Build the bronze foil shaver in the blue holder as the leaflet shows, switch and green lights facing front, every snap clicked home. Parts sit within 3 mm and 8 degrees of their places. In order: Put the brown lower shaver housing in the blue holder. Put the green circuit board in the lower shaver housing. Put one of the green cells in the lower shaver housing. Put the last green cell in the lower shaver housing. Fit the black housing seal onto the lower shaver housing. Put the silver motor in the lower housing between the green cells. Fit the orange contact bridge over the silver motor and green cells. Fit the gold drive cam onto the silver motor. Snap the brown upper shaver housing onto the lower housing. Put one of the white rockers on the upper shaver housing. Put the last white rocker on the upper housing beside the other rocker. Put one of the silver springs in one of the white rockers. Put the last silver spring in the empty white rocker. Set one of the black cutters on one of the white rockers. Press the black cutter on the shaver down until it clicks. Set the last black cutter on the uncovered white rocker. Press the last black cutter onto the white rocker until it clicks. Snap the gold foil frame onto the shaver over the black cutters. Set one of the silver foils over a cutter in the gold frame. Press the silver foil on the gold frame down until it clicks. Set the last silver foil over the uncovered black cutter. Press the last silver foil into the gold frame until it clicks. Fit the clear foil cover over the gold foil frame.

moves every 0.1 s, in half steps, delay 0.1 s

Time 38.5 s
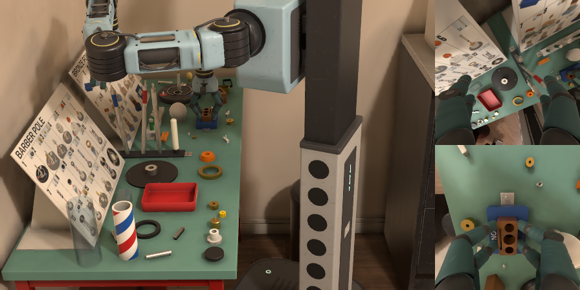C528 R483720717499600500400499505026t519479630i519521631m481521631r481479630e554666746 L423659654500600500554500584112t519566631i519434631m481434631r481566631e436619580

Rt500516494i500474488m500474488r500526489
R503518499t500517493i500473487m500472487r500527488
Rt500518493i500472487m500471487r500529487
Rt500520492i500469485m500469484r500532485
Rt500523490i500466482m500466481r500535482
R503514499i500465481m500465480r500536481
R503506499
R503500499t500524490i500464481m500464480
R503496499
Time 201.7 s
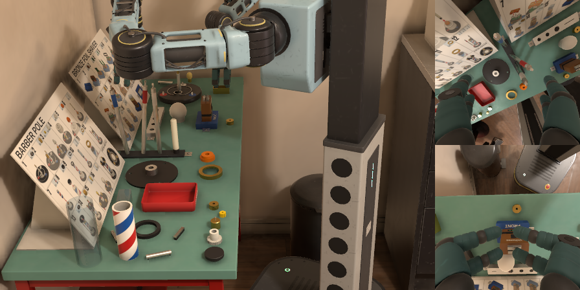C528 R497700721500600500493500400014t519485609i519515609m481515609r481485609e554613762 L439659658500600500556500583112t519566631i519434631m481434631r481566631e451619584

hold
L501500496t500499500i500501500m500501500r500499500
L498504477500504500500t500488500i500512500m500512500r500487500
L498510451500508500500
L495518416500512500500t500489500i500511500m500511500r500488500
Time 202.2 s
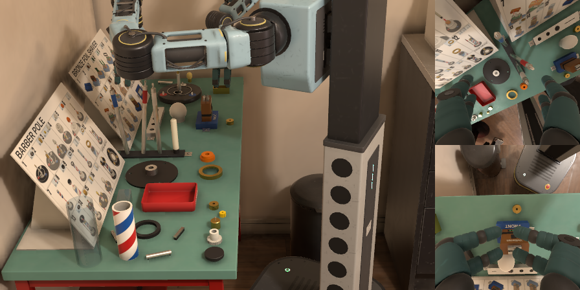C528 R497700721500600500493500400014t519485609i519515609m481515609r481485609e554613762 L439659655500600500558500582098t519557631i519442632m481442632r481557631e451620581

L492524387500516500500t500489500i500511500m500511500r500489500
L489530371500520500500t500489500i500511500m500511500r500488500
L489532364500522500500t500489500i500511500m500511500r500489500
L488532361498522499500t500489500i500511500m500511500r500489500
L489532359498520499500t500489500i500511500m500511500r500489500
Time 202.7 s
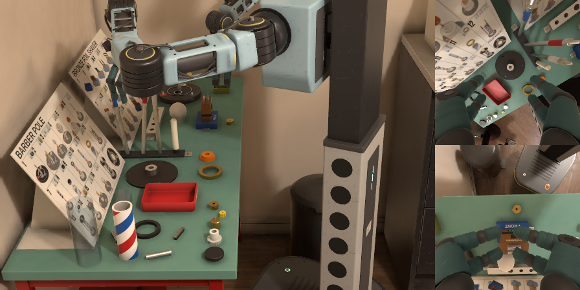C528 R497700721500600500493500400014t519485609i519515609m481515609r481485609e554613762 L437665632500600501568500574068t519541631i519457631m481457631r481542631e459622559

L489532359498520499500t500489500i500511500m500511500r500488500
L489530359498520499500t500488500i500511500m500511500r500488500
L491530360498522499500t500488500i500512500m500512500r500488500
L491530360497522501500t500487500i500512500m500512500r500487500
L490532362499522502500t500492500i500513500m500513500r500487500
